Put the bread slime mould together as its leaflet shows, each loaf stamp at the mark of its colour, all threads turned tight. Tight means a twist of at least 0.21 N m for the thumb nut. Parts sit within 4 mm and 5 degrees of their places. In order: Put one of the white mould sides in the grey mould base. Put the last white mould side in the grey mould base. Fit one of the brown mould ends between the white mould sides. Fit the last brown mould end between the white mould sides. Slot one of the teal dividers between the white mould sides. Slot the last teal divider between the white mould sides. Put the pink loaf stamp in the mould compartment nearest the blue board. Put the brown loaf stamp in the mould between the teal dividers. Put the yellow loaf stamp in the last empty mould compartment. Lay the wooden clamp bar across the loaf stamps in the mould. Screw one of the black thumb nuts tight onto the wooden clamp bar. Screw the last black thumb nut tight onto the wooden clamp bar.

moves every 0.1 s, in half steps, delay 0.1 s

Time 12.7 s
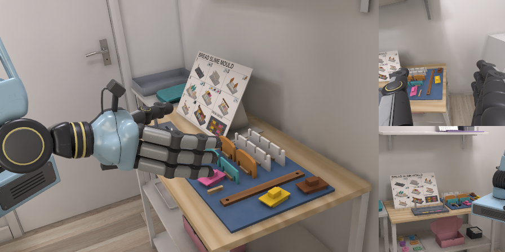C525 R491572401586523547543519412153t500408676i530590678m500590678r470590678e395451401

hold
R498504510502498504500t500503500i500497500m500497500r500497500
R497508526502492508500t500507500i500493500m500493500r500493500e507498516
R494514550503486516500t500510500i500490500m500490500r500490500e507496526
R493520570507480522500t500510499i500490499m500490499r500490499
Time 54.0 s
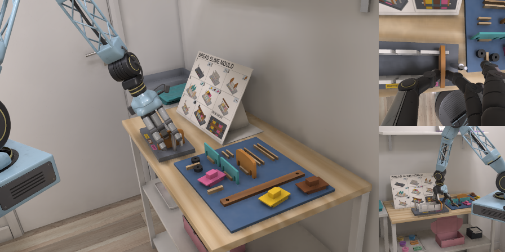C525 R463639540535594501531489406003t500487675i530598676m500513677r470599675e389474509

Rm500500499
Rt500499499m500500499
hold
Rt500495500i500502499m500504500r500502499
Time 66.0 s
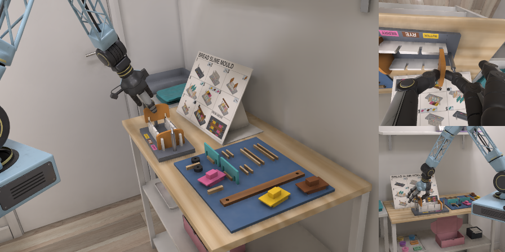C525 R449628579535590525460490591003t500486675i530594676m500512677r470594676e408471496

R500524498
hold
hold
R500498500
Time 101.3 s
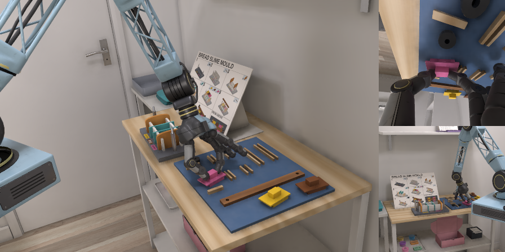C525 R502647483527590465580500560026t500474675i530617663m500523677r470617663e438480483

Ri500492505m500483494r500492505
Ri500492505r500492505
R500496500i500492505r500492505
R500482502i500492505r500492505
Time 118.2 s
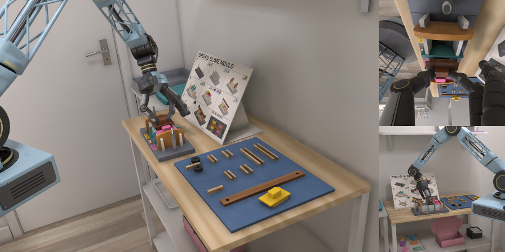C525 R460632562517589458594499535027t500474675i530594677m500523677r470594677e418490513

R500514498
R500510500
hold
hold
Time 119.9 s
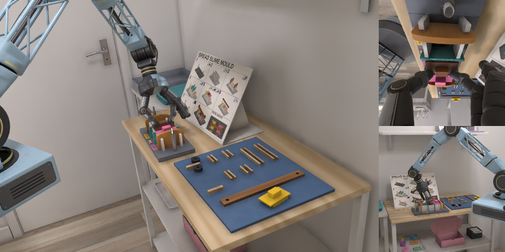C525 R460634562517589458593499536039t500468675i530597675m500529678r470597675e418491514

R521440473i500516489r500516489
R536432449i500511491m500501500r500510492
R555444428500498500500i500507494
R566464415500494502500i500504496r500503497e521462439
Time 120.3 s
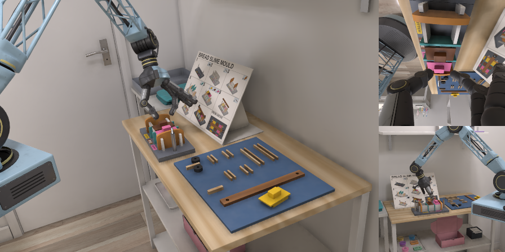C525 R465622555518589458593498536040t500467675i530621660m500530678r470622660e417481505

R570484409498492502500e526470443
R572496407500492500500r500504496e524478449
R570506407500494500500e524484457
R570510407500494500500e526488459
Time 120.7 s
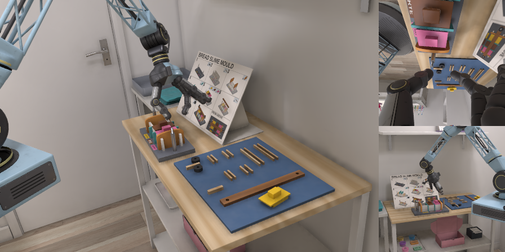C525 R478619539519589459592499540040t500467675i530624657m500531678r470622660e421477496

R570514407500494500500r500505496e528492463
R570516409500492500500e528494463
R570516409500494500500r500503497e530498465
R570516409500494500500e530498463
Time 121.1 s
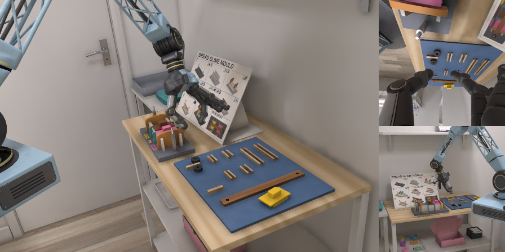C525 R492622520520590460590499544040t500467675i530624657m500531678r470624657e427475488

R572514407500494500500e532500463
R572514407500494498500e532502463
R570516407500494498500
R570516409500494500500
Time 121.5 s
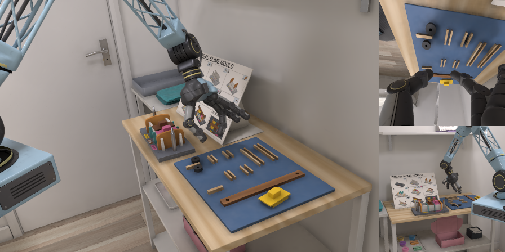C525 R507625501522590461588500548040t500467675i530624657m500531678r470625656e433475480

R570514409500494500500
R572516407500494500500
R570518407500492500500
R568518409500492500500e540514456
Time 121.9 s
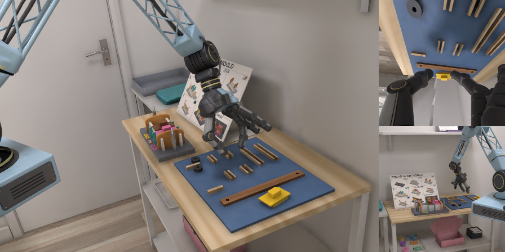C525 R521629482523590462585500552040t500467675i530624657m500531678r470625656e441477473

R566518413500492498500e538514456
R564518419500492498500
R557522424
R549524434
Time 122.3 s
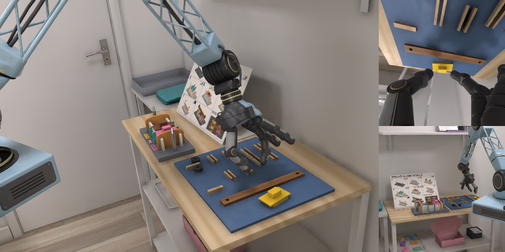C525 R535632464525590464582500557040t500467675i530624657m500531678r470625656e449480464

R536526451
R525526469
R513516485
R504506494500498500500
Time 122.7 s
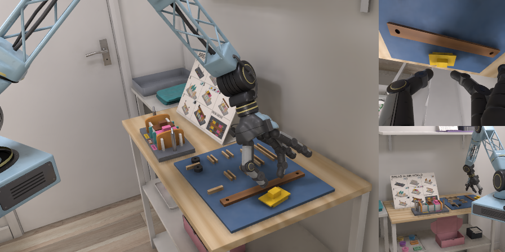C525 R543638453525590464582500557040t500467675i530624657m500531678r470625656e456486460

hold
hold
R500512500500502498500
R502526498
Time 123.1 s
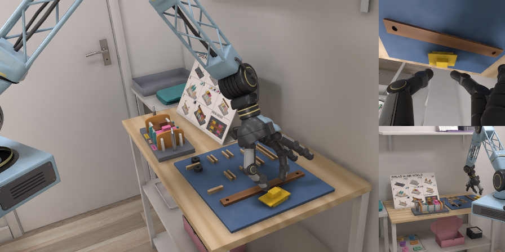C525 R544639453525590464581500558040t500467675i530624657m500531678r470625656e456486460

R502534498500502500500
R500532500
R498526500
R500516500
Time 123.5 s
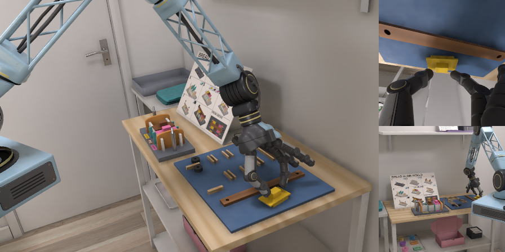C525 R544644453525590464582500557040t500467675i530624657m500531678r470625656e459489462

R500508498
hold
hold
hold
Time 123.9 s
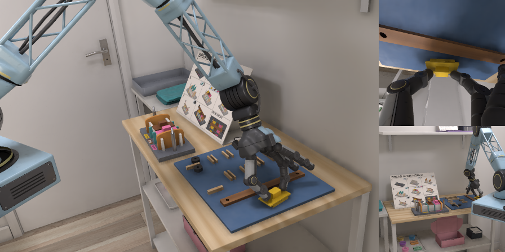C525 R544647453525590464582500557040t500467675i530624657m500531678r470625656e459491463

Rt500502500m500497500
Rt500504500m500496500
Rm500496500
Rt500504500m500496500
Rt500504500m500496500
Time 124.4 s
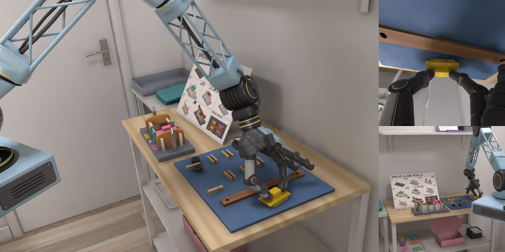C525 R544647453525590464582500557033t500471675i530624657m500527678r470625656e459491463

Rm500496500
Rt500500501m500501500
Rt500508498i500497503m500486496r500496503
Rt500518493i500494505m500472488r500493506
Rt500525489i500493506m500462481r500493506
Ri500492506m500463482r500492506
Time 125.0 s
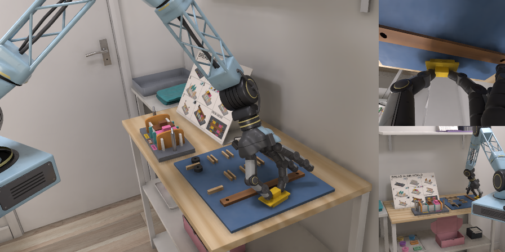C525 R544647453525590464582500557026t500474675i530620660m500523677r470621660e459491463

Rt500525490i500492506m500463482r500492506
Ri500492506r500492506
Ri500492505r500492505
Ri500492505r500492505
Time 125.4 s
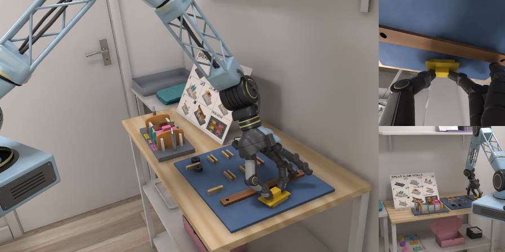C525 R544647453525590464582500557025t500475675i530611667m500523677r470611667e459491463

R498488504i500492505r500492505
R496470508i500492505r500492505
R483452523i500492504r500492504
R468440545e460456498
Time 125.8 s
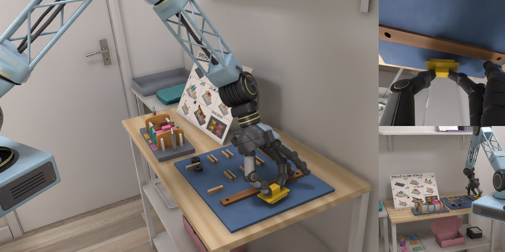C525 R543643454525590464582500557025t500475675i530601673m500523677r470601673e458489463

R451440566500502500500
R443448580500504500500i500497501r500497501
R438460587500506500500
R434470591500508502500
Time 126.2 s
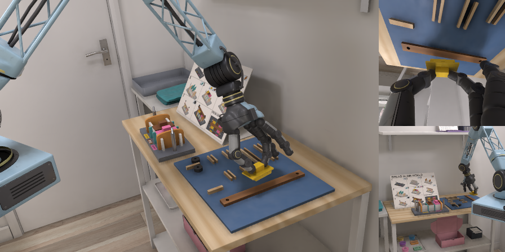C525 R533632467525590464583499555025t500475675i530596676m500523677r470596676e449481465

R434476591500508502500
R434480591500506500500
R432482593500506500500e466490535
R430484593e469494533
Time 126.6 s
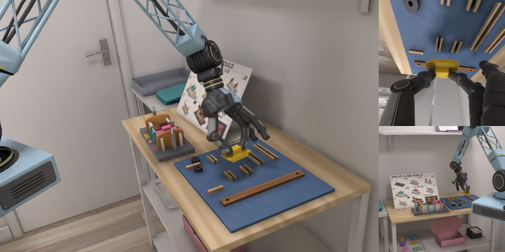C525 R520627486524590463586499552025t500475675i530595676m500523677r470595676e440476473

R434484591500506502500e470496535
R434484593500506500500e470498537
R434484593500506500500
R432484591500504500500
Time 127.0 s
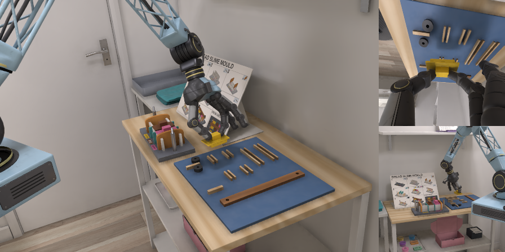C525 R506624505522590462588499548025t500475675i530595676m500523677r470595676e433475480

R432484593500504502500
R432484593500506502500
R434484591500506500500
R434484591500506500500
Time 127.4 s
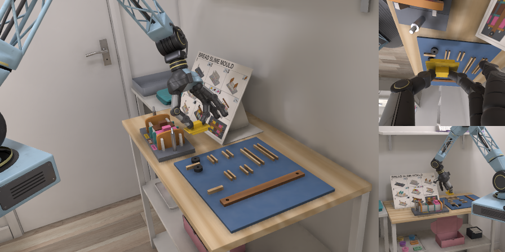C525 R492621524520590461589499545025t500475675i530595676m500523677r470595676e427475488

R432484593e478510535
R434486593500504500500e482514535
R434488591500506500500
R432490591500508500500
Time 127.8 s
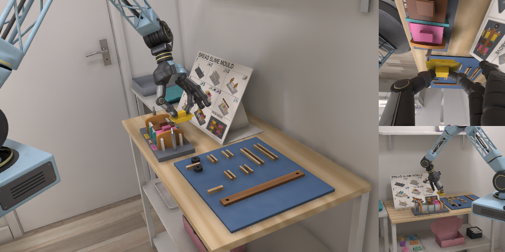C525 R479617543520590460591499542025t500475675i530595676m500523677r470595676e422477496

R434494589500508500500
R438500585500508500500
R445510578
R451518568
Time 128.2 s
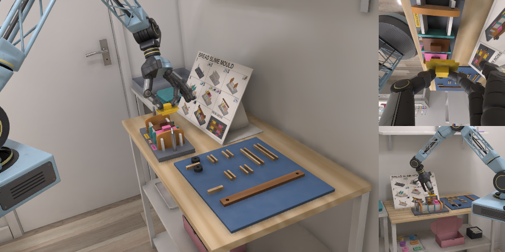C525 R465617561518589459593499537025t500475675i530595676m500523677r470595676e417482505

R460530556
R466542547
R477550533e507538532
R487548517
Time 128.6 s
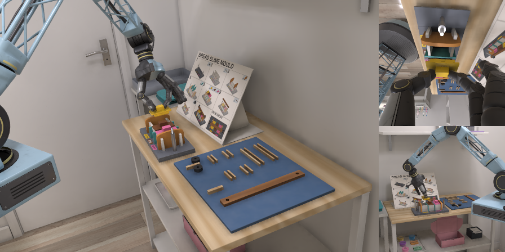C525 R457624572517589458593499536025t500475675i530595676m500523677r470595676e414489514

R496534506
hold
hold
hold
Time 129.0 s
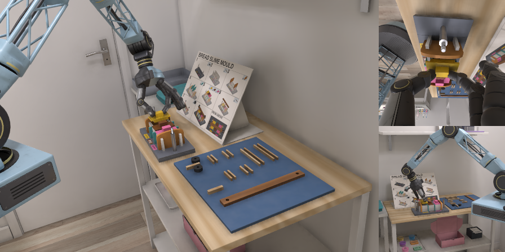C525 R456629574517589459593499537025t500475675i530595676m500523677r470595676e416493518

hold
R498508502
R496514502
R496514502
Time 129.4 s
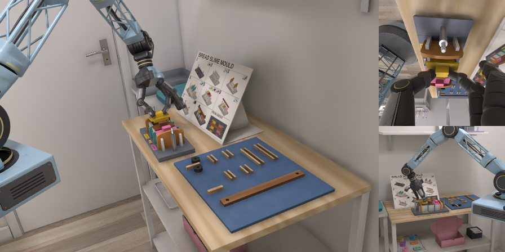C525 R456630574517589459593499537025t500475675i530595676m500523677r470595676e416493518

R498508500
hold
hold
hold
R500502502
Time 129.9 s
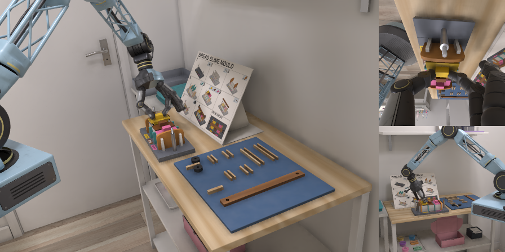C525 R456632574517589459593499537025t500475675i530595676m500523677r470595676e416495519

R500506502
R500512502
R502514500
R502512500
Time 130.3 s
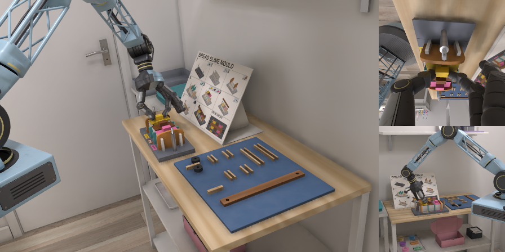C525 R456634574517589459593499537025t500475675i530595676m500523677r470595676e416495520

R500508500
hold
hold
hold
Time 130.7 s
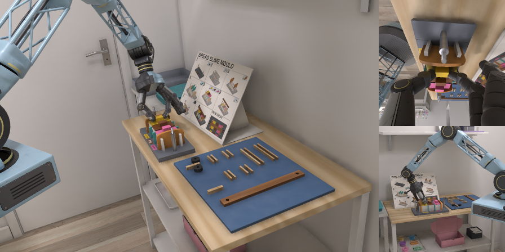C525 R456635574517589459593499537025t500475675i530595676m500523677r470595676e416496520

R500500500t500513496m500480493
R500498500t500499500m500499500
Rm500501500
hold
R500498500t500500499
Rt500499500m500500499
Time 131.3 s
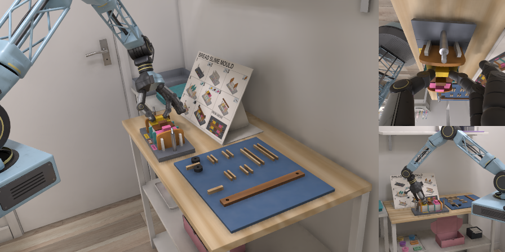C525 R456635574517589459593499537030t500473675i530595676m500526678r470595676e416496520

R500496500t500496500m500503500
R500494500t500496500m500504500
R500478500i500502499r500502499
R500460498i500515492r500515492
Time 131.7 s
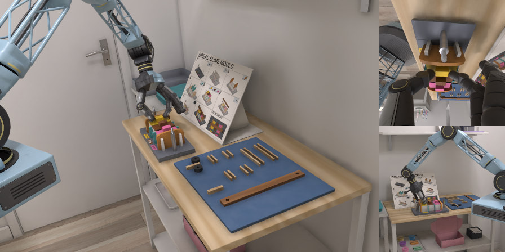C525 R456634575517589459593499537035t500470675i530595676m500528677r470595676e416496520

R500436498t500498500i500520489m500501500r500520489
R500424498t500499501i500520488r500520488
R500430500t500499501i500514490m500501501r500514490
R500448500i500510492r500510492
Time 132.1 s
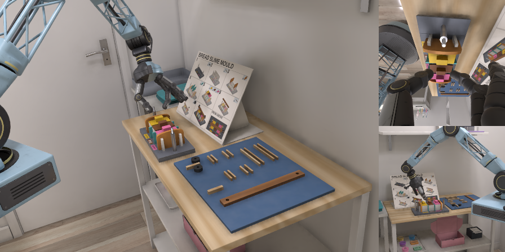C525 R456623574518590459593498537039t500468675i530614666m500530678r470614666e414490516

R500474500
Ri500504496r500504496
R500500500500498500500i500502498r500502498
hold
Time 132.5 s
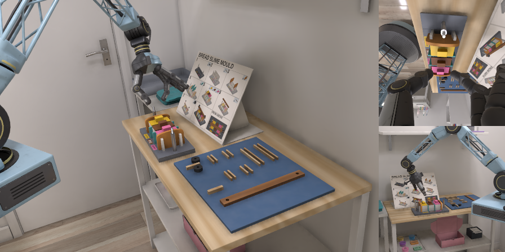C525 R455616574517590459593499537041t500467676i530623658m500531678r470623658e412487513

hold
Rt500499500m500501500
Rt500491503m500509502
Rt500472506m500528505
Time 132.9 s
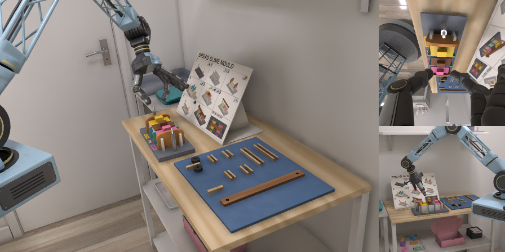C525 R456616574518590459593499537042t500467676i530624657m500531679r470624657e412487513

Rt500453503m500546502
Rt500450497m500546497
Rt500467495m500533494
Rt500483496
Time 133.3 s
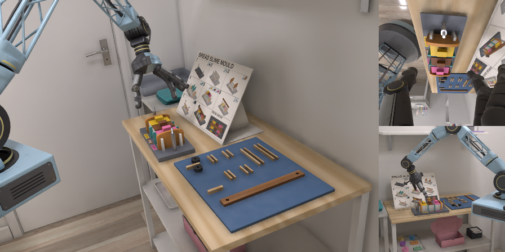C525 R456616574518590459593499537137t500420680i530624657m500580681r470624657e412487513

Rt500490496
Rm500502500
R502500496500502500500t500499498m500498500
R513502485502508500500t500504499m500493500
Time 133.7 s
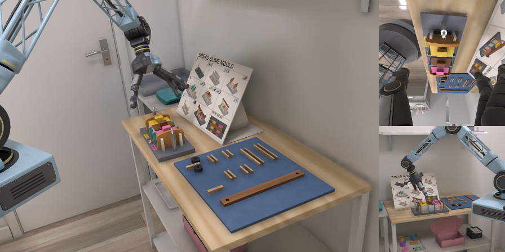C525 R456616574518590459593499537153t500408676i530624657m500591678r470624657e412487513

R528504465504514500500t500508500m500490500e523490477
R549506440508522500500t500509500m500490500
R561508423510530500500t500510500m500490500
R570510413512536501500t500509500m500490500
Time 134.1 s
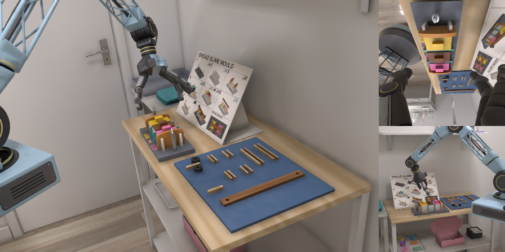C525 R462617566513591461596497526138t500417676i530624657m500578678r470624657e416485509

R572510409512536501500t500508500m500490500
R572510407512536503500t500507500m500490500
R572510405512536503500t500507500m500489500
R574510407512538501500t500507500m500489500e542486444
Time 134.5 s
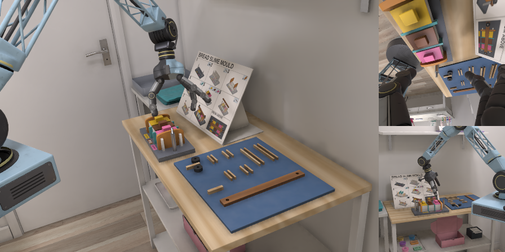C525 R478620545502594467600497497113t500428676i530624657m500564678r470624657e425479496

R574510407510538500500t500508500m500489500e542490444
R572512407510536500500t500508500m500489500e542492444
R572512407512536499500t500509499m500488498
R572510407512536499500t500509499m500488493
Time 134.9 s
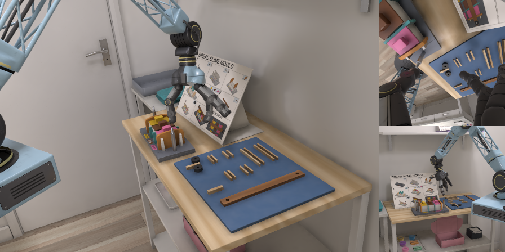C525 R491622529495596474597498474094t500435676i530624657m500552678r470624657e432478487

R572510405510536496500t500509500m500489489
R572510407508536494500t500509500m500490485
R570510407508538492500t500509500m500490488
R572510407508538490500t500510497m500496494
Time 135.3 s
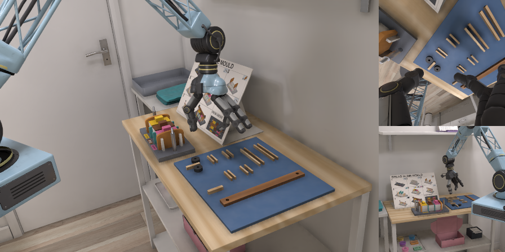C525 R506624510492598483586498450068t500445676i530624657m500536664r470624657e439477477

R572512407508538490500t500511491m500496498e530502449
R568512411508536492500t500511487m500497500
R562514417510538492500t500510485
R555516426508538490500t500510490m500498500
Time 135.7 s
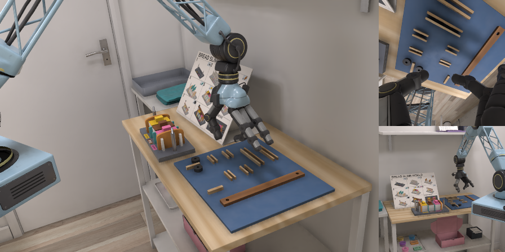C525 R520627491494599491570498428048t500459666i530624657m500531660r470624657e445478467

R549516434508538490500t500505499m500496499
R542518444508536490500t500503503i500495504m500488495r500495504
R538522450508534492500t500496501i500501500m500501500r500501500
R536528449504522494500t500500497m500504501r500501499
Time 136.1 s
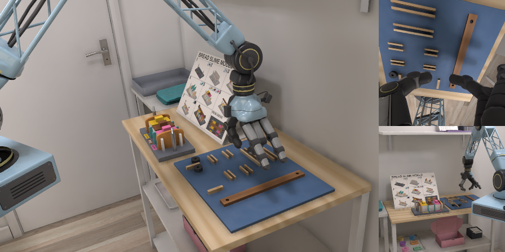C525 R530630478498600498548499412034t500466661i530622659m500524658r470622659e450480461

R540538448502510496500t500501497
R538552450t500503498
R532562457
R521556475t500502500
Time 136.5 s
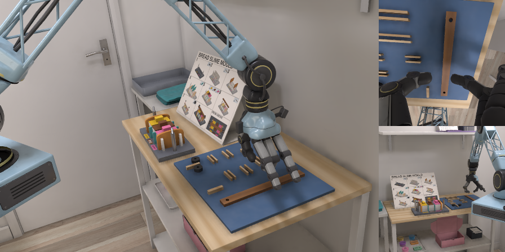C525 R538639468500600500541500409040t500467658i530625656m500529660r470624657e457485456

R511544488
R502524498
R498510500
hold
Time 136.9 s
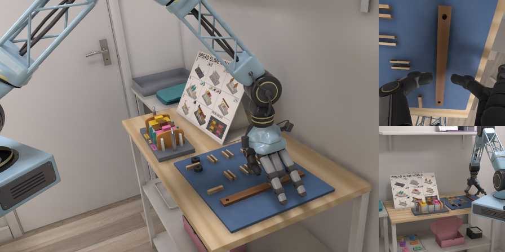C525 R540647466500600500542500409038t500468658i530625656m500530660r470624657e463492455

hold
R502514502500502500500e508510496
R502530504
R500540502
